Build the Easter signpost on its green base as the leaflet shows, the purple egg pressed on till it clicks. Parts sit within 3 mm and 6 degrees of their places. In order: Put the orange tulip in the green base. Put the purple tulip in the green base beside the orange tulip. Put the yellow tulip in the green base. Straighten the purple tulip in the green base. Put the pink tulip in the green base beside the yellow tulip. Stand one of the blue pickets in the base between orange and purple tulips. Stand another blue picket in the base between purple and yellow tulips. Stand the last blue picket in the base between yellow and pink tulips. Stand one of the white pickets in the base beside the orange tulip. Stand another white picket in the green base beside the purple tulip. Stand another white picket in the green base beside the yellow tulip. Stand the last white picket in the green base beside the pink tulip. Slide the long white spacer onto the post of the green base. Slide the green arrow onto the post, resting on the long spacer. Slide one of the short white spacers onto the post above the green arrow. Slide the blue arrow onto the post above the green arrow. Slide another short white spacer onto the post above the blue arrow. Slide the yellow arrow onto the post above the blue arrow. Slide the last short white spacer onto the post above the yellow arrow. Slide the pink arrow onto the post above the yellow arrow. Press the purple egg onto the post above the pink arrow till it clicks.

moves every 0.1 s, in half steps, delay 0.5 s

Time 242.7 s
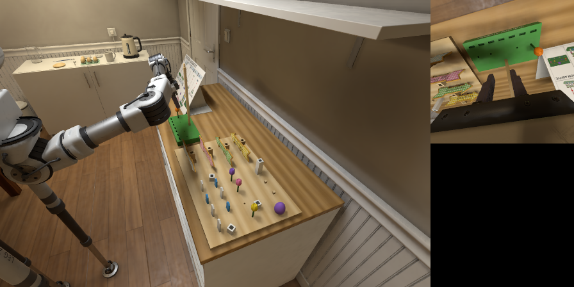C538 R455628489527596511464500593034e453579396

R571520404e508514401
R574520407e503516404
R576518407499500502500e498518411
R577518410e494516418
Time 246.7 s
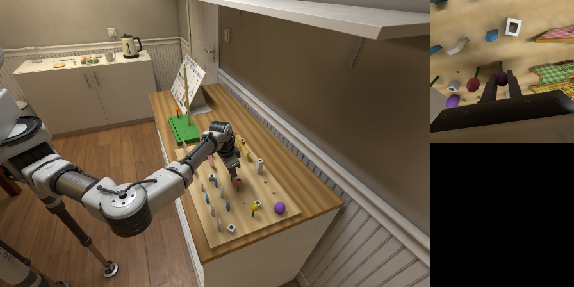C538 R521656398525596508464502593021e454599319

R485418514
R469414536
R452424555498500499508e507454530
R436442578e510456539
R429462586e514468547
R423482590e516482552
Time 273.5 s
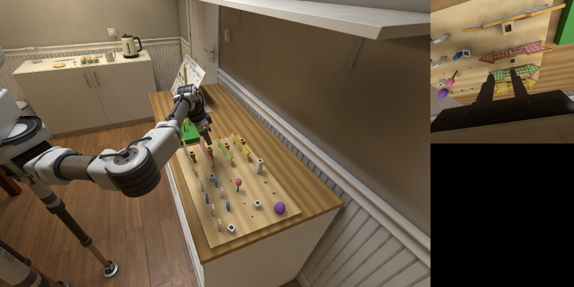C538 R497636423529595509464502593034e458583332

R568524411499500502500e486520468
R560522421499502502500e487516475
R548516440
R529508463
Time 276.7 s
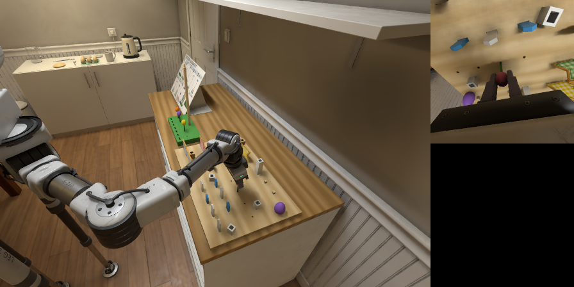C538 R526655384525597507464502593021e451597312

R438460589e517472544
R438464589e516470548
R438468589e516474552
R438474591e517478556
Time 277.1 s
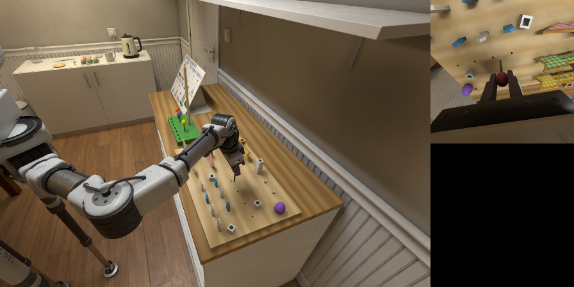C538 R521643391525597508464502593023e451590315

R435480592e517482561
R434486594e517484569
R434492594502500501500e515488573
R434500594e514492577
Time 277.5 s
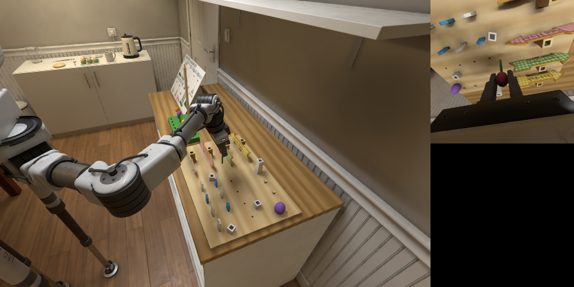C538 R509635409525596508465502593023e455584323

R437506593e511492580
R436512595
R436518595
R437524593
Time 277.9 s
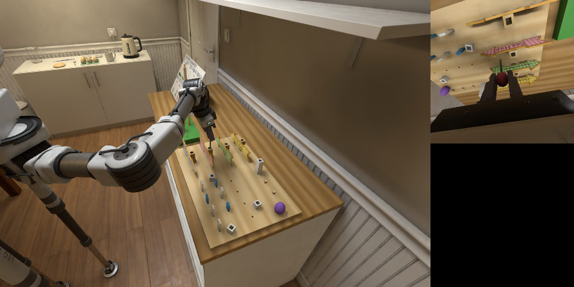C538 R497630427526596508465502594023e458580335

R438528589e499510590
R441534586e495508585
R446538579e492512580
R459542558e495520559
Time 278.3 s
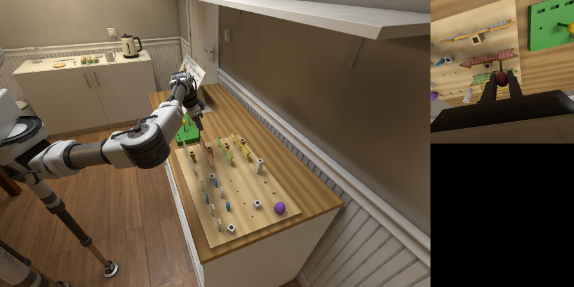C538 R484631446526596509465501594023e461579351

R476538534e497518533
R491524514
hold
hold
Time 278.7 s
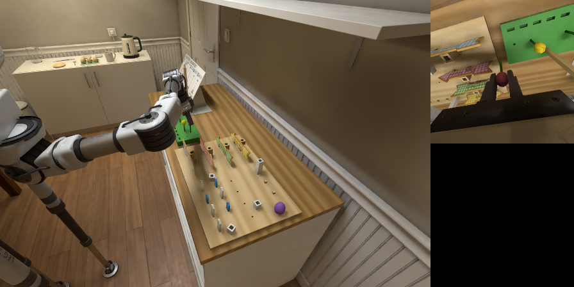C538 R472636465526596509465501594023e461581369

R500500500
hold
R500508500499500502490
R503520499
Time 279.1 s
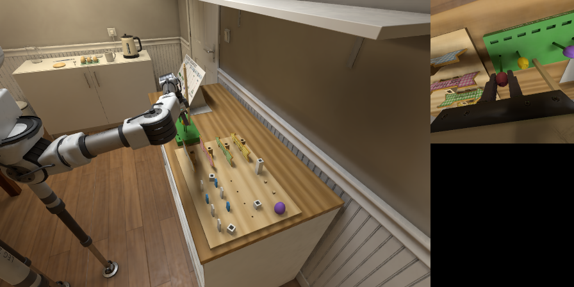C538 R467643473526596509465501594023e460584378

R503528499
R503524499
R501518498
R500512500
R500510500
R500508500
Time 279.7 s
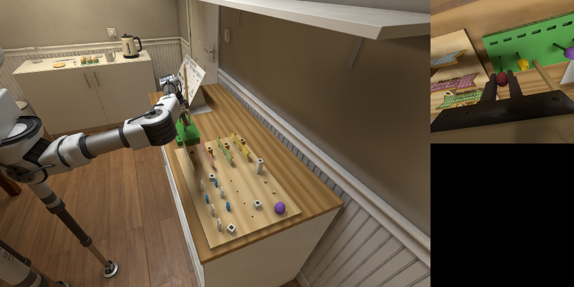C538 R467645473525596509465500594023e460585378

R500506500
R500504500
hold
hold
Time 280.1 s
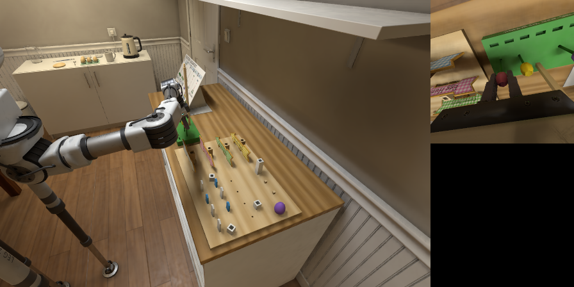C538 R467649473525596509465501594022e461588378

hold
R500502500501500498500
R499506502503500497500
R499508502
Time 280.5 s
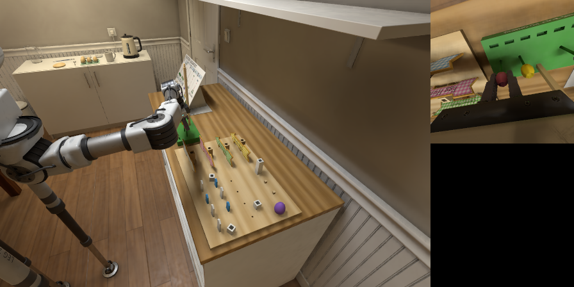C538 R467651473525596509465500594022e461588378

R500508500503500499500
hold
R500504500503500499512
hold
R502502501500500500500
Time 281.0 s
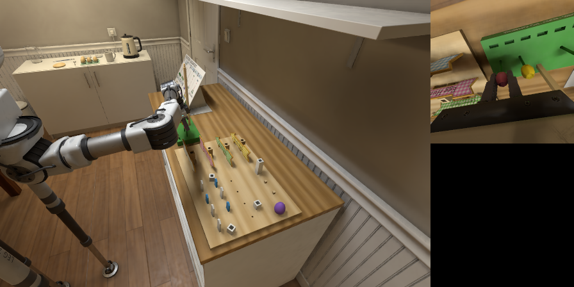C538 R467651473526596510465500593022e461589378

hold
R500500500
hold
R500496500
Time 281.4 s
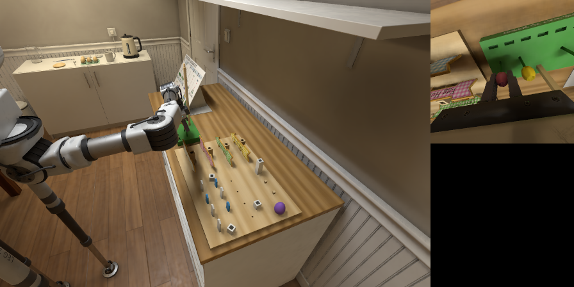C538 R467652473527596511464499593022e461589377

R500476500e497484501
R500452500e496470501
R499428496e494458492
R494418485
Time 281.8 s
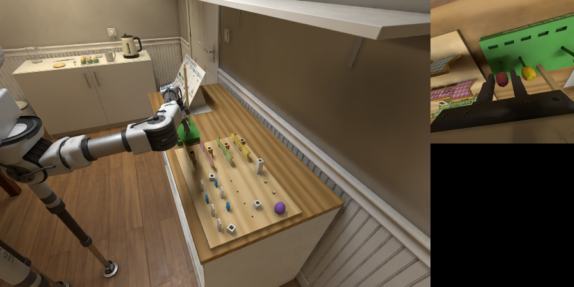C538 R467652473527596511464499593034e461589377

R482422460
R472436433
R478470404e504476413
R495498389497500501500e504490394
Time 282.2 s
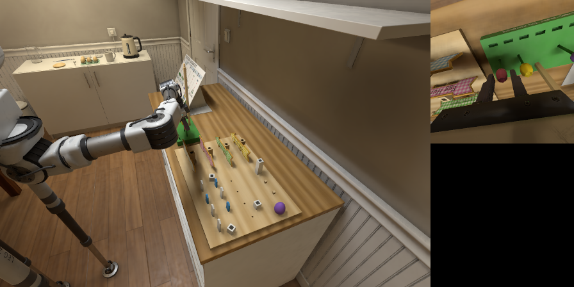C538 R467648473527596511464499593034e461586377

R514518382e501504384
R529520383e495514384
R537520384e487516382
R543520386e478512383
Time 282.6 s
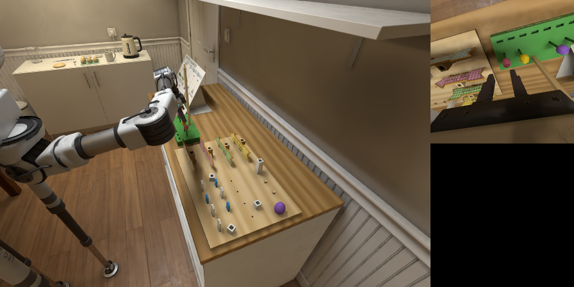C538 R464633466527596511465499594034e460579370

R546520389
R547520391497500501500
R549518392e462522399
R549518392e456516405
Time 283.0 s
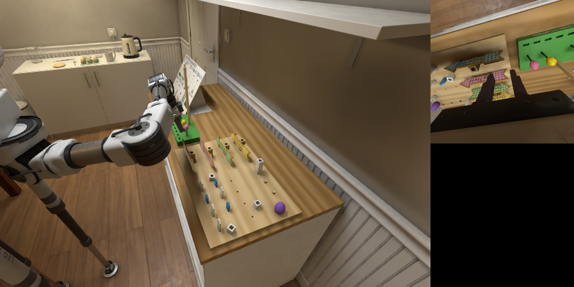C538 R465634444527596510464500593034e460579348

R552518391e451518407
R552520391498500499500e449520415
R552522391e448522423
R549526394e446520429
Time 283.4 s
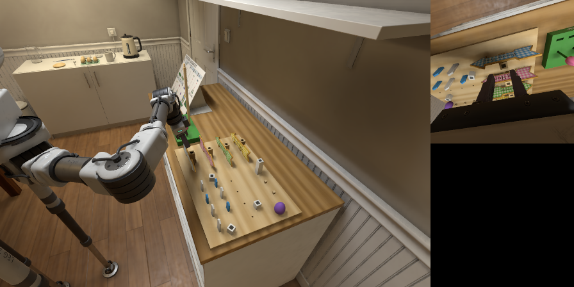C538 R474638421526596510464500593034e455582325

R547530398e449524438
R545534403e455526451
R535536427e467524466
R522536453498500499500
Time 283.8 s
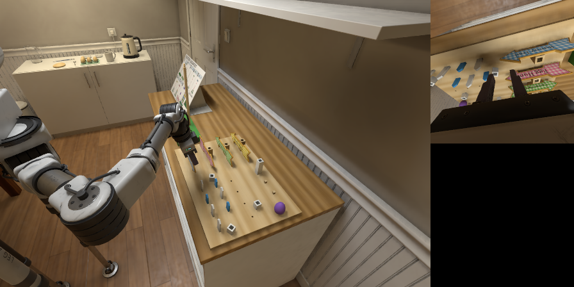C538 R483642399525596509464501593034e445586306

R509524480
hold
hold
hold
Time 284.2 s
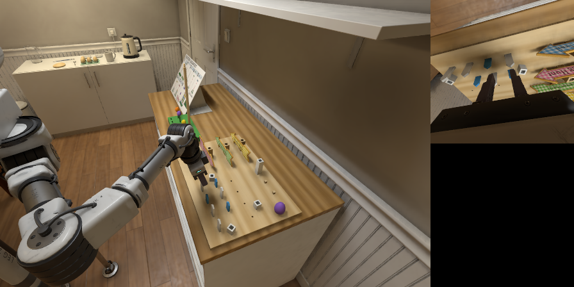C538 R492648378525596508464501593034e435591293

hold
R500502500
R500514500
R500528500
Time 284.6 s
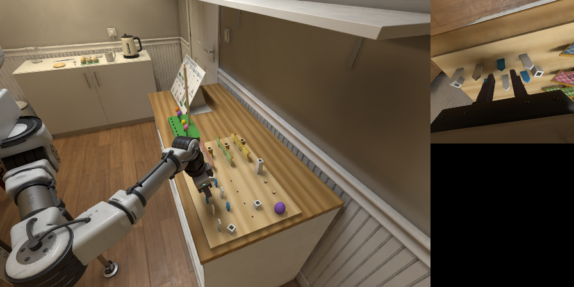C538 R495653372525596508464502593034e432594291

R500538500
R500540500
R500536500
R500530500
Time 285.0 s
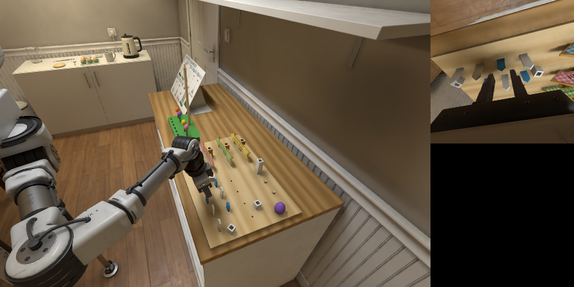C538 R495653372525596508464502593034e432594291

R500518500
hold
hold
R500500500500502500466
